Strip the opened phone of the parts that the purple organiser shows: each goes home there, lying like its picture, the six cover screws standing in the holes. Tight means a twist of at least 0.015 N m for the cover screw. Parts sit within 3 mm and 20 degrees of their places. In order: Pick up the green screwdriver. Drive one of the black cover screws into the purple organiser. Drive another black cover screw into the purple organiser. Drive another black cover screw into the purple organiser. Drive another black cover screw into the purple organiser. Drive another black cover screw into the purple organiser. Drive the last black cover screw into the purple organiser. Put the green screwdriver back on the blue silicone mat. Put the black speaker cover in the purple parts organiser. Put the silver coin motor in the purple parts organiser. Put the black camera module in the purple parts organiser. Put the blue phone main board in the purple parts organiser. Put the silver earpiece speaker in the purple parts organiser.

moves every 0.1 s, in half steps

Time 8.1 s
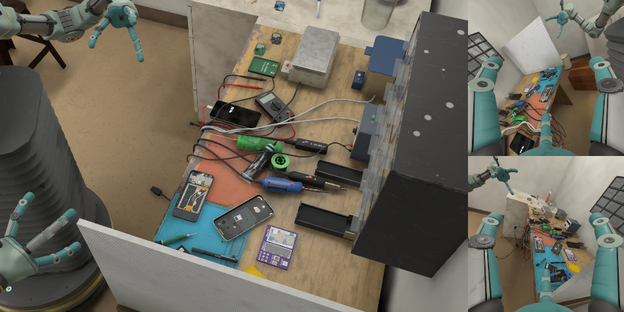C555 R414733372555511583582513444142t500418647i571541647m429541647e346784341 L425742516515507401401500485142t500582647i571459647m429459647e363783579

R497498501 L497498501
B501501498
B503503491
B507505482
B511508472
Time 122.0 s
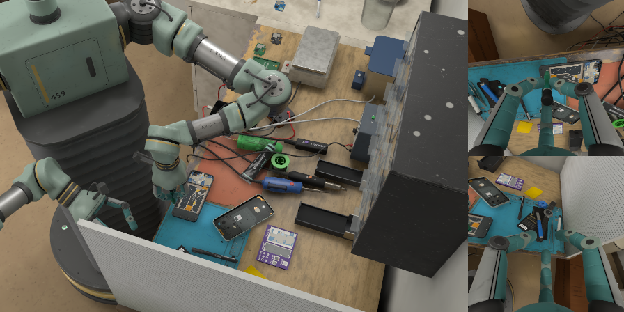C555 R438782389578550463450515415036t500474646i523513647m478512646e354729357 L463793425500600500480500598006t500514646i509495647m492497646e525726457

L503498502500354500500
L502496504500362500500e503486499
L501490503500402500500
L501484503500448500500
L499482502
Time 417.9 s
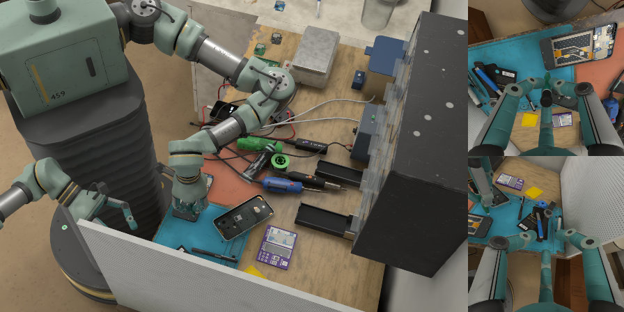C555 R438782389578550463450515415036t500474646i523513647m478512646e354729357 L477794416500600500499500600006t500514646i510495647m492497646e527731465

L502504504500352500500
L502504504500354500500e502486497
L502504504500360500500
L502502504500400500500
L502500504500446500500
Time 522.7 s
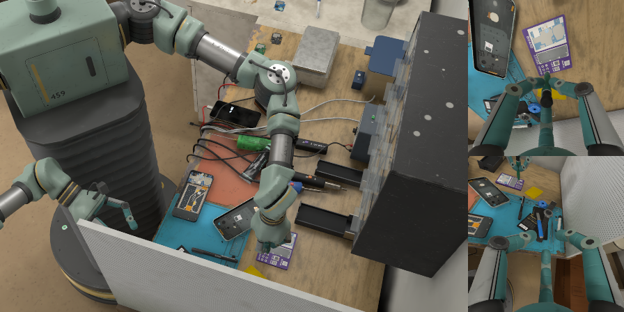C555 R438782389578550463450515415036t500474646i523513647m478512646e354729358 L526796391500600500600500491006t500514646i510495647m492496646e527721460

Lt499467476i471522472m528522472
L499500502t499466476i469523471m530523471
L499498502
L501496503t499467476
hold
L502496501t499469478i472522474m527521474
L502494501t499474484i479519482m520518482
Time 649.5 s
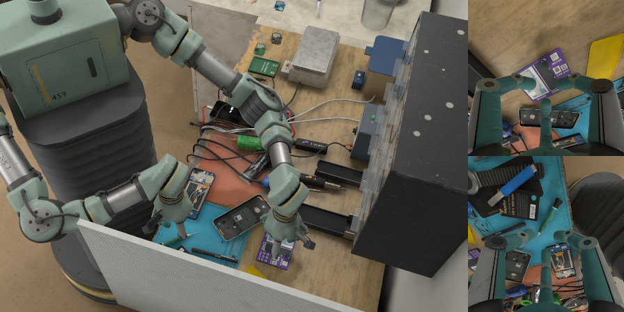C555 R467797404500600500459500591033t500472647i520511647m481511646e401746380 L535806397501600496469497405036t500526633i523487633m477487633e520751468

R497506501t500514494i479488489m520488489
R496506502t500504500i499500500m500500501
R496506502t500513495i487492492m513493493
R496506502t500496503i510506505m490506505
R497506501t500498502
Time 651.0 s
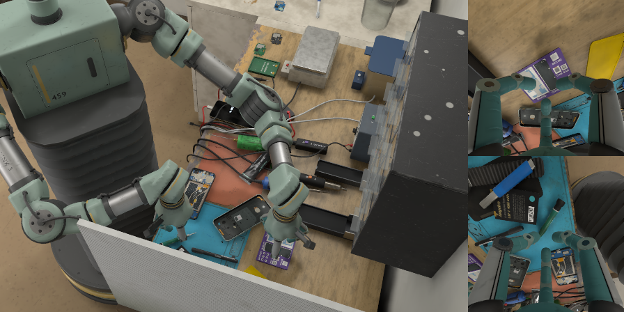C555 R467803404500600500459500591025t500479646i517510646m482510646e401751382 L535806397501600496469497405036t500526633i523487633m477487633e520751468

R497506501
R497510501e498518511
R497514501
R497520501
R497520501
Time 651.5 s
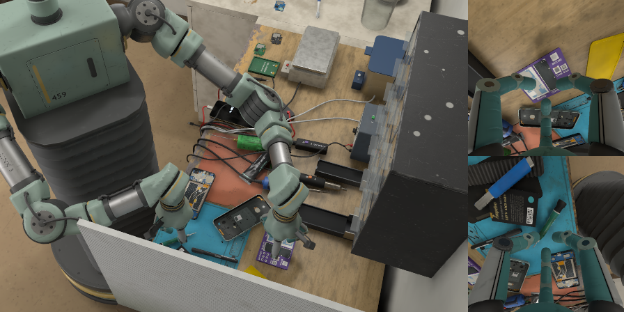C555 R467806404500600500459500591025t500479646i517510646m482510646e400754384 L535807397500600496469497405036t500526633i523487633m477487633e520751468

R497520501
R499520502
R498518503
R497516501
R497514501
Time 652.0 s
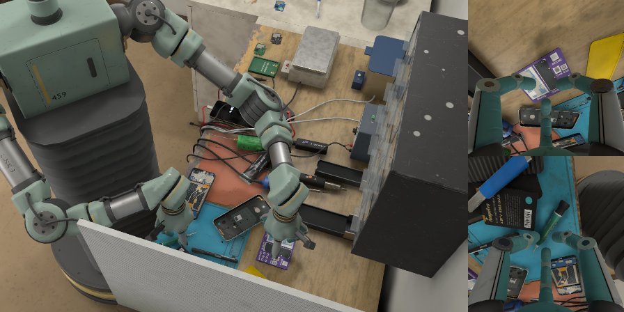C555 R467811404500600500459500591025t500479646i517510646m482510646e399757385 L535806397501600496469497405036t500526633i523487633m477487633e520751468

R497512501
R497508501
hold
hold
hold
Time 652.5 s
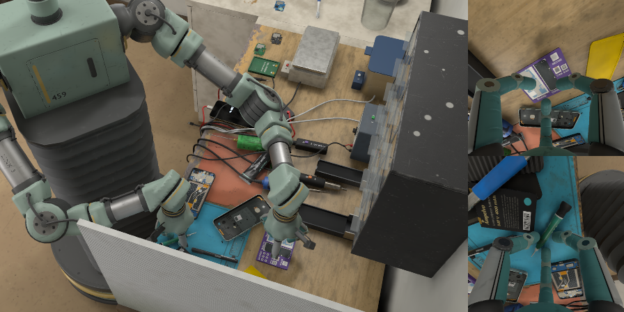C555 R467813404500600500459500591025t500480646i517510646m482510646e399758386 L535806397501600496469497405036t500526633i523487633m477487633e520751468

R497500501
R497504501
R497506501
R497506501
R497504501
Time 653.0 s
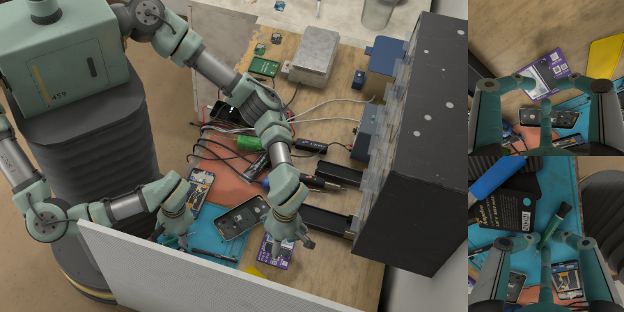C555 R467814404500600500459500591024t500481646i517510646m482510646e399758387 L535806397501600496469497405036t500526633i523487633m477487633e520751468

Rt500498501
Rm500500501
Rt500497501
Ri500501501
hold
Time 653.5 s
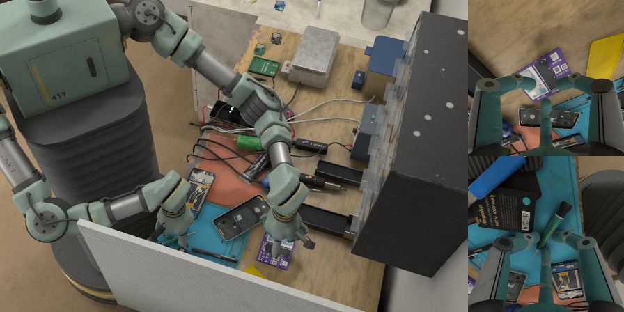C555 R467814404500600500459500591024t500480646i518510646m483510646e399758387 L535806397501600496469497405036t500526633i523487633m477487633e520751468

Rt500501501i498500501m502499501
Rt500504501i496499501m504498501
Ri496498500m504498500
Rt500506500i495498500m505497500
Rt500501499i496499499m506496499
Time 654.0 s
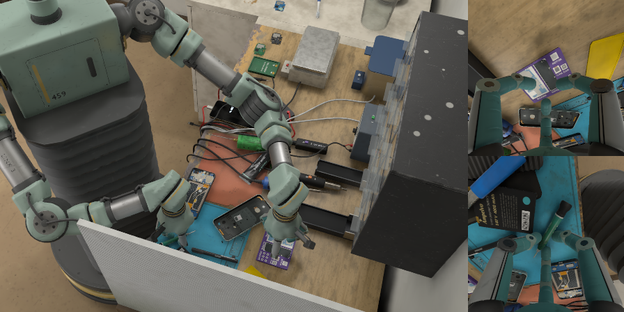C555 R467813404500600500459500591021t500483648i518509648m484509648e399758387 L535806397501600496469497405036t500526633i523487633m477487633e520751468

Rt500506498i493497497m507496497
Rt500517491i478488487m521488487
Rt500528483i469481476m532481474
Rt500531479i469479473m532478470
Rt500532478i477480478m524479476
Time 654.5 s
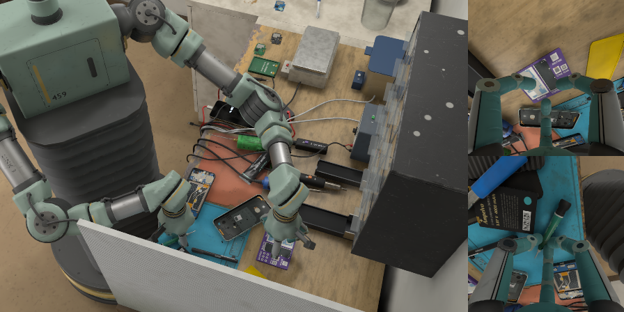C555 R468814404500600500459500591006t500486646i506508643m495508643e399759387 L535806397500600496469497405036t500526633i523487633m477487633e520751468

Rt500530480i478480479m523478477
Ri479479479
Rm522477477
hold
R496502499
R496482499t500530479i480478479m521476477
R494458501502504501500
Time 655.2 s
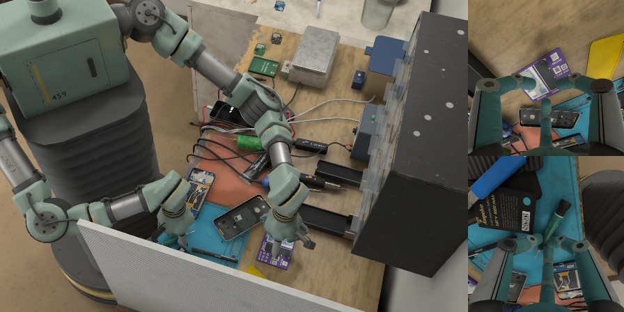C555 R467813404500600500459500591006t500486646i506507643m495508643e399758387 L535807397500600496469497405036t500526633i523487633m477487633e520751468

R499440504509520504500t500531479i481478480m521476478
R502438511521540509500
R506452513531560515500i482477481m520476478
R508466517537570520500
R508478517540576519500m519475478
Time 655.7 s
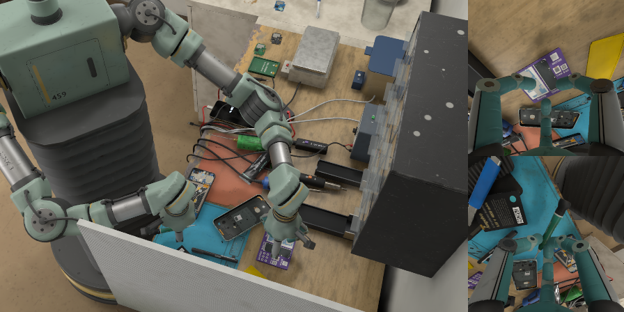C555 R468803407495598519494481598006t500486646i506507643m495508643e402750383 L535806397501600496469497405036t500526633i523487633m477487633e520751468

R508484517540576519500e502498501
R506488516540578519500t500531478i483477482m518475479e492510502
R505492518540576519500
R505494518540578519500
R507492519540576519500t500530480i474481474m526480473
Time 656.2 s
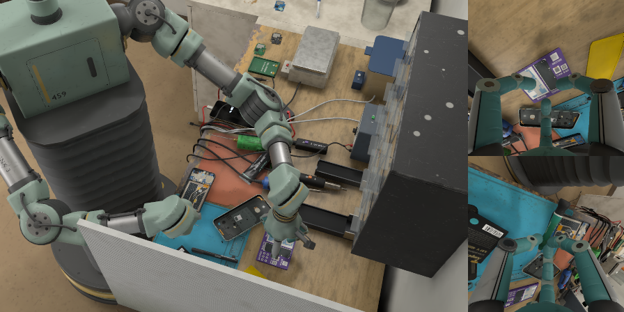C555 R471801411501587548550457576006t500486646i506507643m495508643e400751382 L535806397501600496469497405036t500526633i523487633m477487633e520751468

R505492518540576519500
R504492519541576517500
R504492519541578517500
R503494521540578519500t500528482
R503492521540576519500
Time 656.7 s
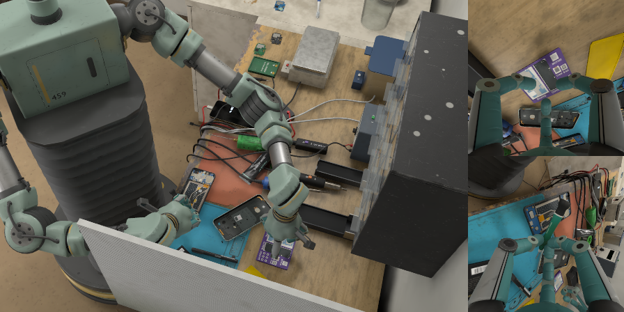C555 R473799416524572566585452521006t500488645i505508643m496509643e390759381 L535806397500600496469497405036t500526633i523487633m477487633e520751468

R503492521540576519500
R503492521540576519500
R505492522540578519500
R504492524540578519500
R504490524541578517500e437554531
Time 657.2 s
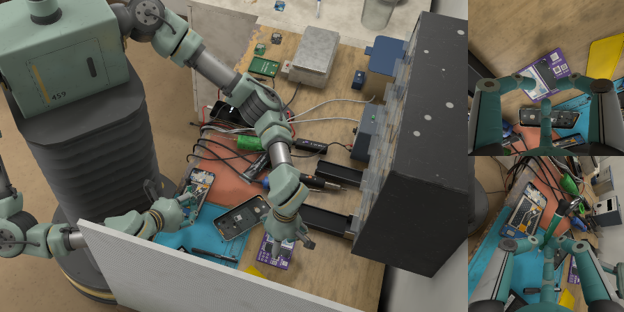C555 R475798420552558563585468459006t500488645i505508643m496509643e375769383 L535806397500600496469497405036t500526633i523487633m477487633e520751468

R504490524541576517500e443554537
R505492525541576517500e451556547
R507496526541574517500e460556558
R509502527540570516500
R510514521531550508500
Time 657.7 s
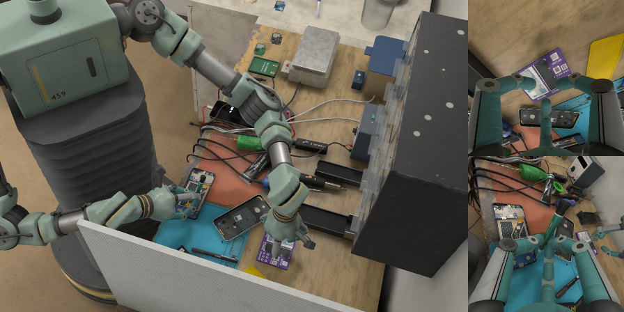C555 R478797425575550544552496415006t500488645i505508643m496509643e365780393 L535806397501600496469497405036t500526633i523487633m477487633e520751468

R512524515518528502500
R507528507507510497500
R502524504
R499516502
hold
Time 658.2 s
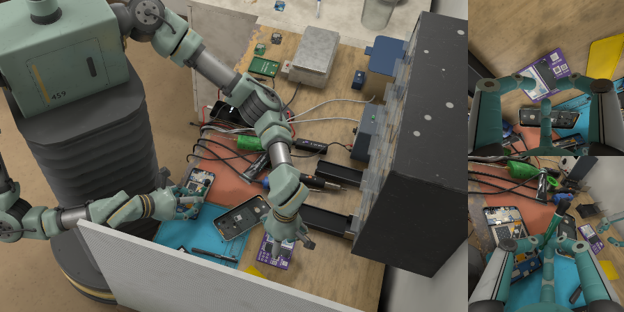C555 R479802426579547540546500411006t500488645i505508643m496509643e363786400 L535807397500600496469497405036t500526633i523487633m477487633e520751468

hold
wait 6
R496498499
R491502499
R491504499
R493504500
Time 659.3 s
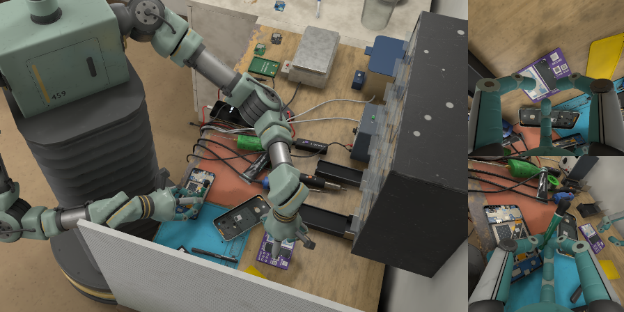C555 R479803426579547540546500411006t500488645i505508643m496509643e363786400 L535806397500600496469497405036t500526633i523487633m477487633e520751468

hold
hold
R499498502
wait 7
R497498501
R497500501
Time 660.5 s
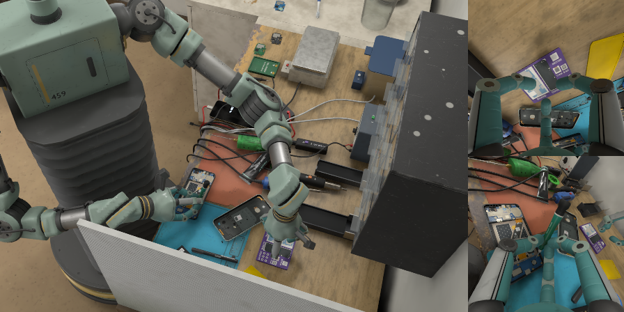C555 R479804426579547540546500411006t500488645i505508643m496509643e363786400 L535806397501600496469497405036t500526633i523487633m477487633e520751468

R497502501
R497502501
R497502501
R497502501
R497502501
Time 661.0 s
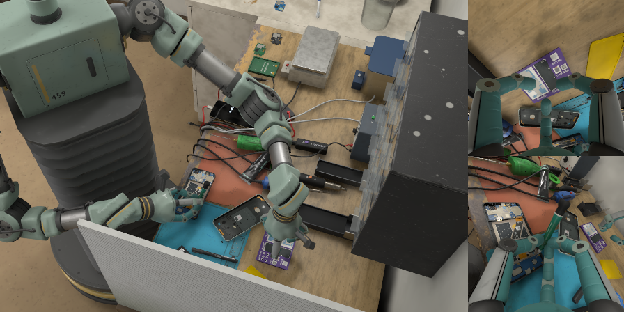C555 R479805425579547540546500411006t500488645i505508643m496509643e363786401 L535806397501600496469497405036t500526633i523487633m477487633e520751468

R497502501
hold
hold
hold
R496500499499500502500t500527482
R499500502493500510500
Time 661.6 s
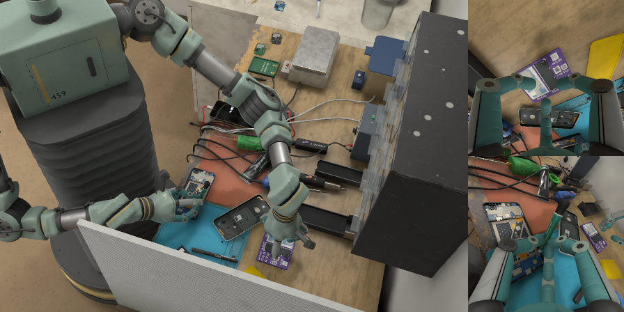C555 R479805425579547540546500411006t500488645i506508643m496509643e362786401 L535806397501600496469497405036t500526633i523487633m477487633e520751468

R504500505489500521500
R508502505484500528500
R510504507484500532500
R508504505484500532500
R508504505484500532500
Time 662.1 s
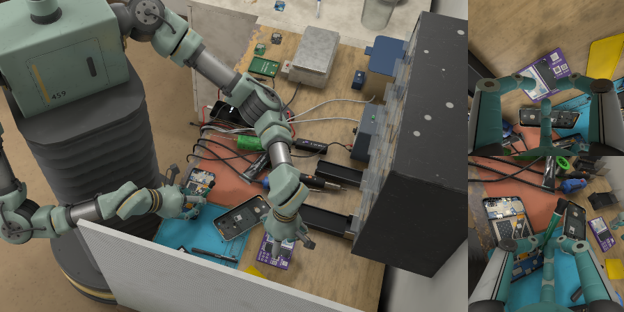C555 R480806427568564535546500411006t500488645i506508643m496509643e372782397 L535807397500600496469497405036t500526633i523487633m477487633e520751468

R508504505482500531500
R508506505482500531500
R508506505482500531500
R507506504485500531500
R503504502489500521500
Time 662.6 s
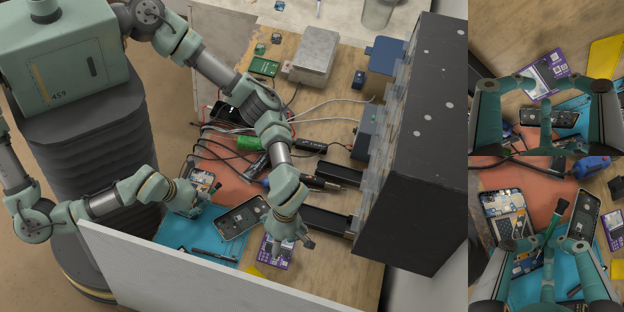C555 R482808427553580527546500411006t500488645i506508643m496509643e386775395 L535806397501600496469497405036t500526633i523487633m477487633e520751468

hold
hold
hold
R496500499500500500500
hold
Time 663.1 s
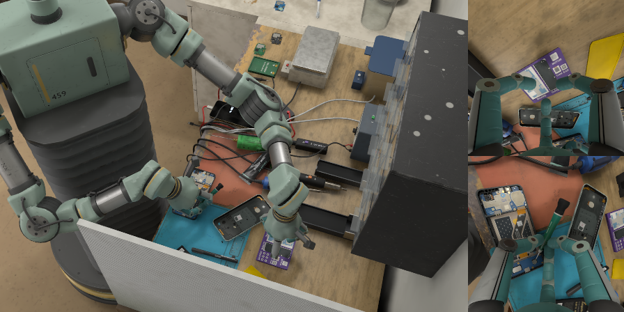C555 R483808428547585524545500411006t500488645i506508643m496509643e389773394 L535806397501600496469497405036t500526633i523487633m477487633e520751468

hold
hold
hold
hold
R497496501 L496496502t500497500i496502500m503502500
R501494503 L493496503500498500500t500489500i490505500m510506500
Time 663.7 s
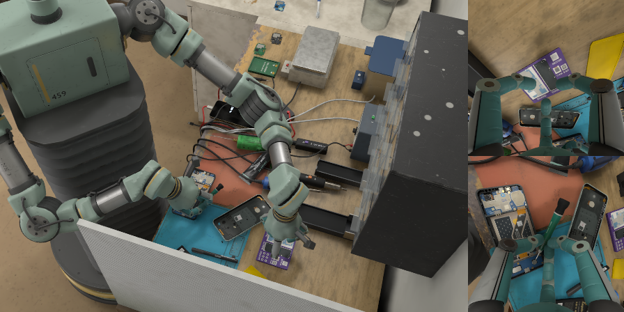C555 R483808428547585524545500411006t500488645i506508643m496509643e389773394 L535806397501600496469497405035t500525633i522488633m478487633e520751468

R502490504501500498500 L491492506500496500500t500497498i495502497m505502497
R504486505503500495500 L487488508500494500500t500499500i497501500m502501500
R504470505502498494500 L485484512500492500500t500498500i496502500m504502500
R502456501500492493500 L482484512500490500500t500498501i497502501m503502501
R495452492494468491500 L480484516500488500500t500496500m504502500
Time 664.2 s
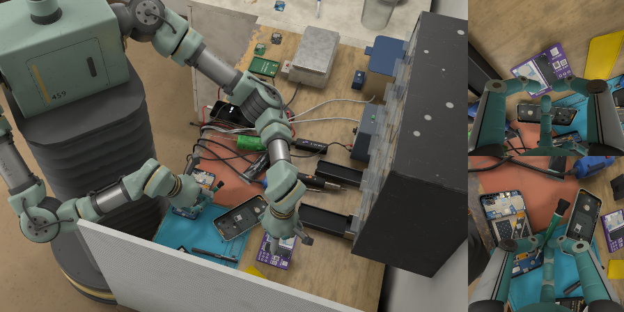C555 R484805428549584525546499411006t500488645i506508643m496509643e390772394 L533805399501600496473497404019t500518633i514491633m485491633e521750470

R488462482485442490500 L477484516500488500500t500499499i498502499m502501499
R485478476479420489500e506462461 L475484520500486500500t500494496i492505494m508505494
R481490474477412488500e511464469 L473484520502486501500t500497500i499500500m501501500
R483496475477410488500e517468478 L470484524502482501500t500497498i495502497m505503497
R483496475477410488500e522464481 L469484525502482501500t500500502i503498503m497498503
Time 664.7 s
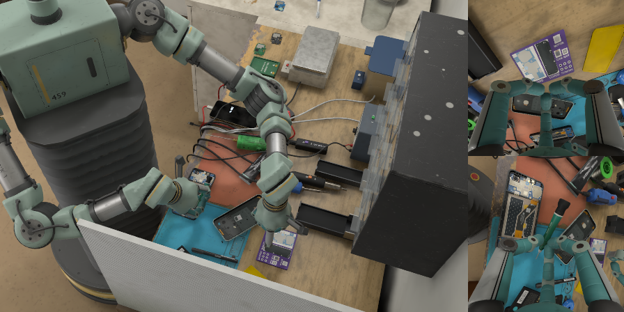C555 R481800424539584537584485447006t500488645i506508643m496509643e391764386 L528802403501600497483497401009t500514631i510494631m490494630e523750475

R483496475474410488500e528464487 L466484526500480500500
R483498475474410488500 L466486526502480501500t500501502
R483498475474410488500 L464486527502480501500i502499501
R483498475474412488500 L465488528502480501500
R482498476476412489500 L463488528502480501500
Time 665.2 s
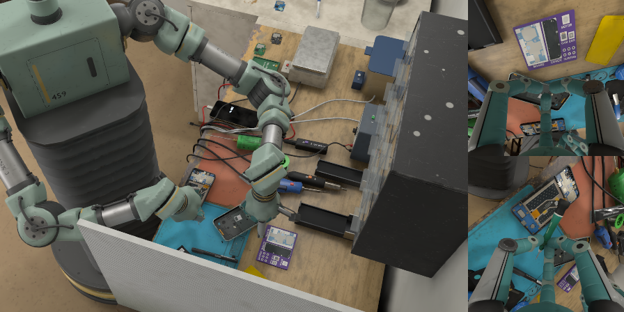C555 R477800418520589541595473513006t500488645i506508643m496509643e396757384 L522800408501600497498497400012t500514633i512493632m488493632e525748480

R484496477474410488500 L463490528502478501500
R484498477474410488500 L463490528502478501500
R484498477474410488500e528482509 L464490529502478501500
R482498476476412489500e524488511 L464492529502478501500
R481498478476412489500 L464492529502478501500
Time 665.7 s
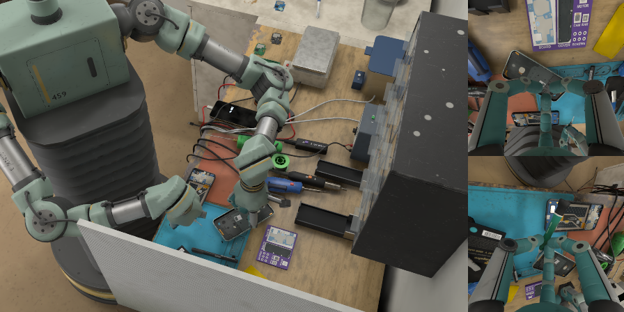C555 R474801413504595531564474572006t500488645i506508643m496509643e402752384 L515798414501600499514498401013t500514633i512493633m488493632e527746484

R481496478474412488500 L464494527500480500500
R481498478474410488500 L464494527500480500500
R481498478474410488500 L466496526500480500500
R481500478476410489500 L466498526502480501500
R481506478474412488500 L470500524502482501500
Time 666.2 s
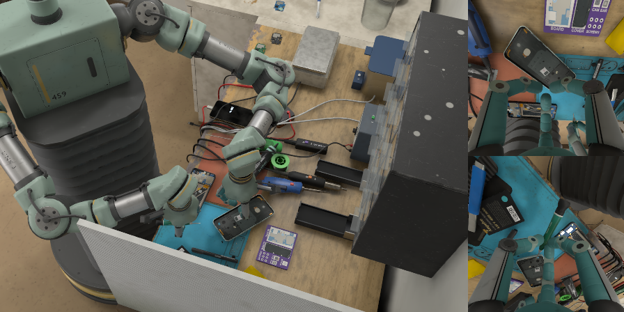C555 R470801408497599513503487599006t500488645i506508643m496509643e404751384 L508798420501600499529499404013t500514633i512493633m488493632e528745487

R481514478476416489500e483530508 L470500524502484501500
R484526485482436491500 L473500520502484501500
R488536492489458495500 L474502519502486501500
R493540496495480497500 L477502516500488500500
R496540499 L480504516500490500500
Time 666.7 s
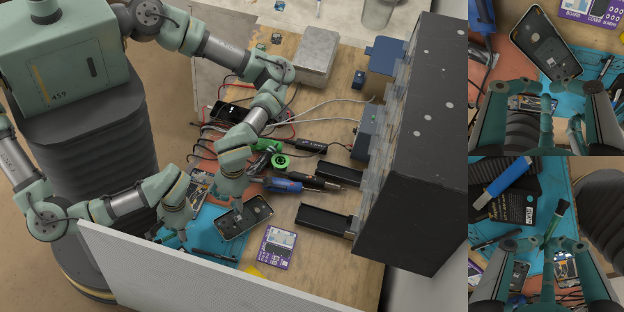C555 R467807404500600500460500592006t500488645i506508643m496509643e400757387 L502799424500600500540500408013t500514633i512493633m488493632e529745489

R497532501 L484504514500490500500
R497524501 L485506512500492500500
R499516502 L488506507500494500500
R497512501 L490506505500496500500
hold
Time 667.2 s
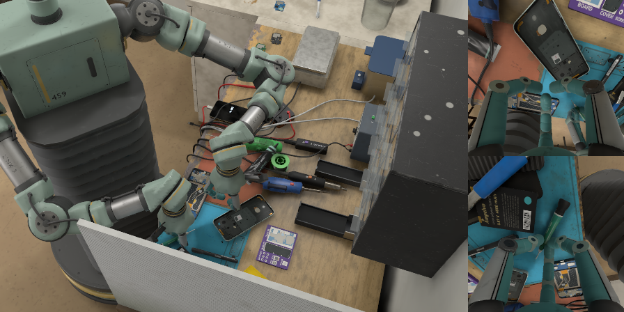C555 R468813404500600500460500591006t500488645i506508643m496509643e399761389 L500801426500600500545500411013t500514633i512493633m488493632e529746490

R497502501
L497498501
hold
hold
hold
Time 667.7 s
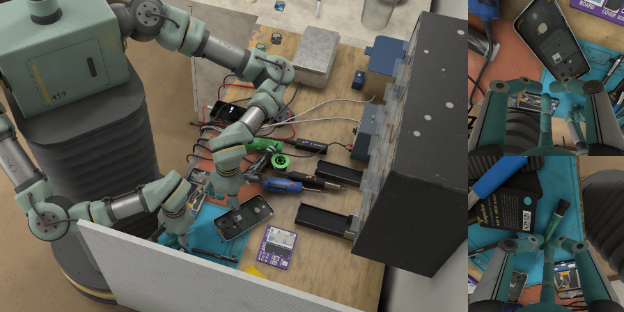C555 R468813404500600500460500591006t500488645i506508643m496509643e399761389 L500801426500600500545500411013t500514633i512493633m488493632e528746490

hold
Rt500524485i477483479m523482478
Rt500510495i490492493m510491493
Rt500499500i501500500m499500500
Rt500498500i502501500m498501500
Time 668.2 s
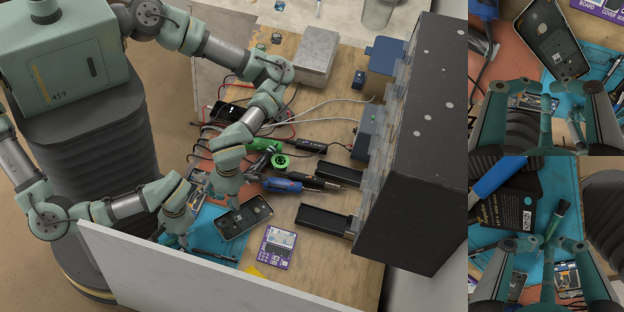C555 R468813404500600500460500591007t500487645i506509643m495510644e399761389 L500801426500600500545500411013t500514633i512493633m488493632e528746490

Rt500497500i502501500m498501500
Ri502501500m498501500
hold
Rt500499500
hold
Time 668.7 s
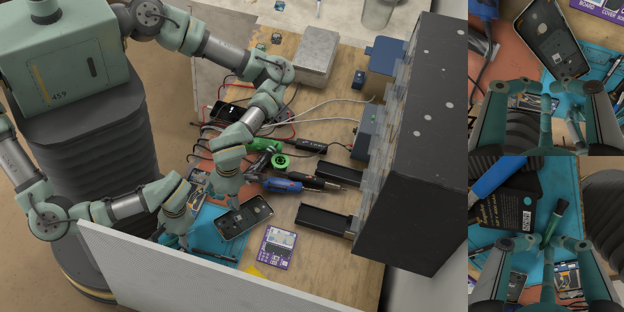C555 R468814404500600500460500591013t500483645i509510644m492511644e399761389 L500801426500600500545500411013t500514633i512493633m488493632e528746490

hold
hold
hold
hold
hold
hold
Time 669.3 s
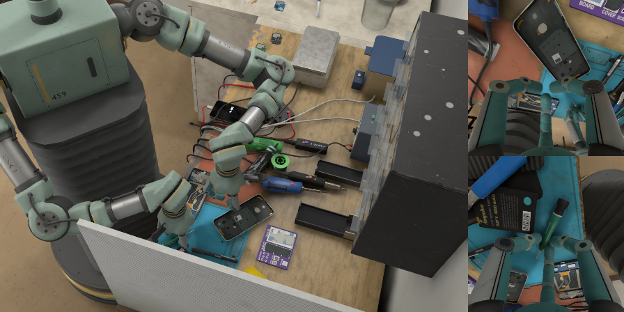C555 R467814404500600500460500592014t500483645i509510644m492511644e399761389 L500801426500600500545500411013t500514633i512493633m488493632e528746490

R497476501
R496454502499498497500
R491436503497484491500i502500500m497500500
R481436507495468482500t500499501i505500502m494500502
R472448510491446470500t500498501i506500502m493499502e445520478
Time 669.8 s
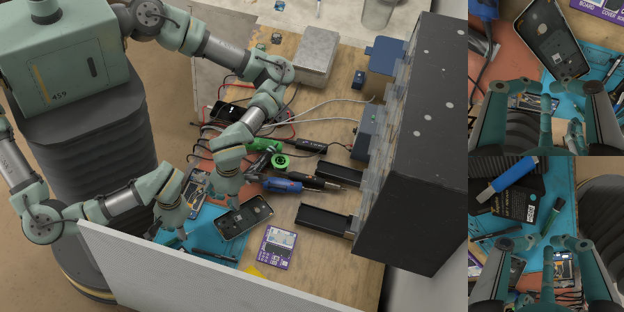C555 R466804405506600498450505587016t500482646i512510644m489511645e398758385 L500801426500600500545500411013t500514633i512493633m488493632e528746490

R464462512489432462500t500498501i506500502m494499502e421548489
R460476514486422455500t500498501i504500502m496499502
R458484513484420454500i503500501m497500501 L494498501
R460488514484418454500 L478502497
R461488513484418454500 L458506494e487520475
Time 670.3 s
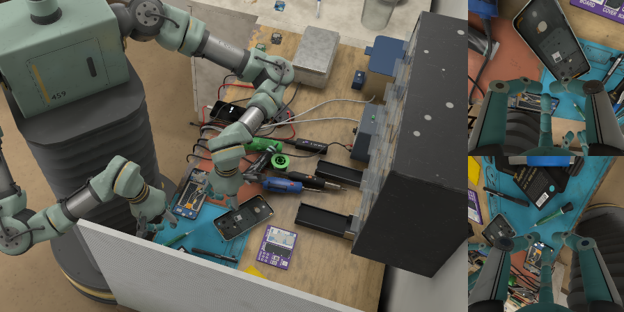C555 R459800407538592501418534546023t500480647i517510646m483510647e378769384 L498801426500600500545500411013t500514633i512493633m488493632e528746490

R461488513486418452500 L442510491500502500500e482526465
R459488512486418452500 L436510489e480526461
R459488512486418452500 L436510489e481520459
R463488509486422455500 L440510490500502500500e480520461
R474492507488440466500 L454508494
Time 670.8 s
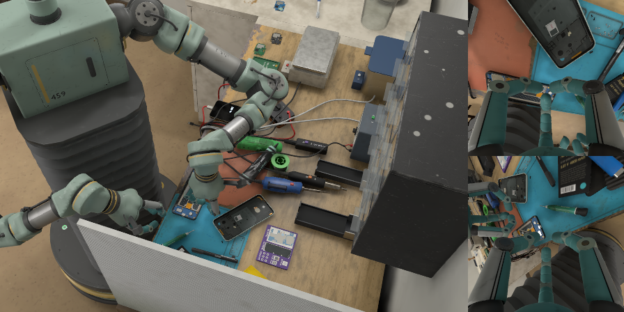C555 R453797410559578520421561496023t500480647i517510646m483510647e354776386 L487804424500600500544500410013t500514633i512493633m488493632e525751483

R483494504492462476500 L472504496
R492496505494478487500 L484502499
R492496505497484491500 L488500500
R492496505498486492500 L488500500
R491496503498486492500 L488500500
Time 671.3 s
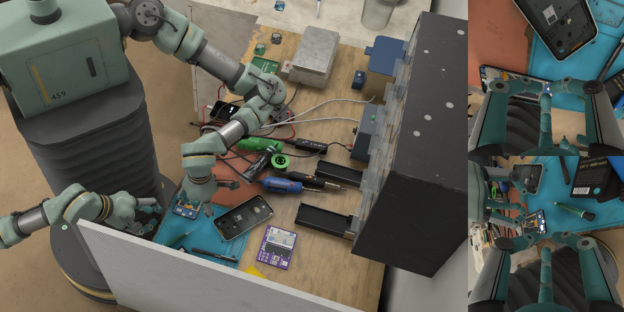C555 R450797411564571530432570477023t500480647i517510646m483510647e347776386 L482805423500600500544500410013t500514633i512493633m488493632e523752480

R492496505498486492500 L488500500
R501492510497484491500e496448447 L488500500
R497494508495484492500e496390400 L490500501500502500500
R497494505495486492500e506340370 L490500501
R490498501500486493500e519322379 L488500500
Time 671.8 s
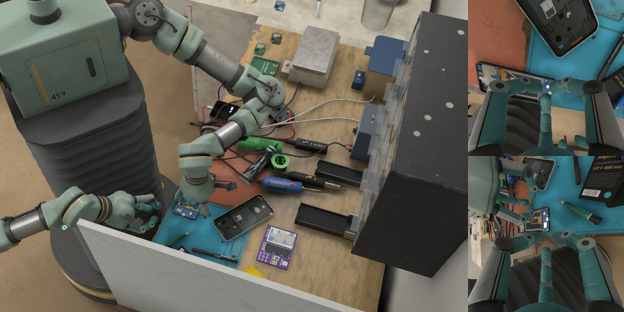C555 R450796413564568535440573468023t500480647i517510646m483510647e345762373 L480806423500600500543500410013t500514633i512493633m488493632e522753479

R486500496500490493500e525338406 L484502499
R485500493e520390444 L478510497
R489498495500498500500e509446475 L472516499
L468520498
L472518499
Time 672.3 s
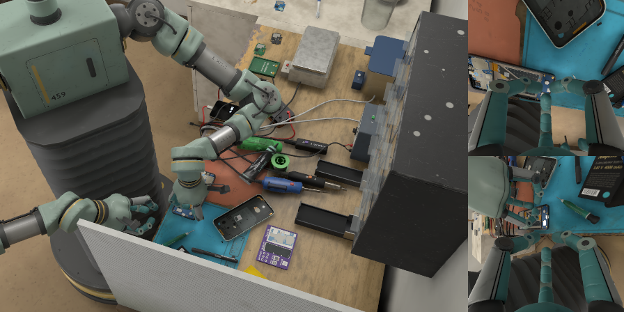C555 R448796412564567538442574466023t500480647i517510646m483510647e348741361 L475809422500600500543500410013t500514633i512493633m488493632e520756477

L482512498
hold
hold
hold
R498498503
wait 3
L501498503
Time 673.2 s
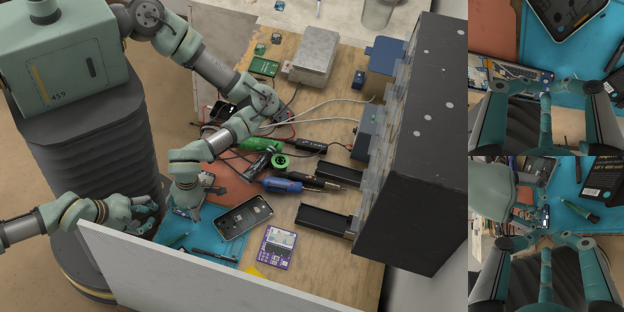C555 R448796412564567538442574466023t500480647i517510646m483510647e348741361 L474810422500600500543500410013t500514633i512493633m488493632e519757476

hold
hold
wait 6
L499506502
L499516502
L499522502
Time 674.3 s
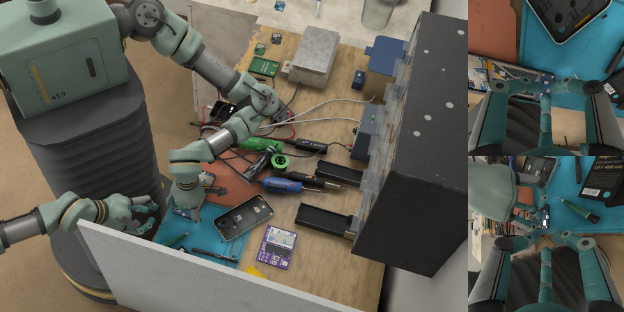C555 R448796412564567538442574466023t500480647i517510646m483510647e348741361 L474811422500600500543500410013t500514633i512493633m488493632e519758477

L500520500
L498514499
L497512501
L497508501
L499506502
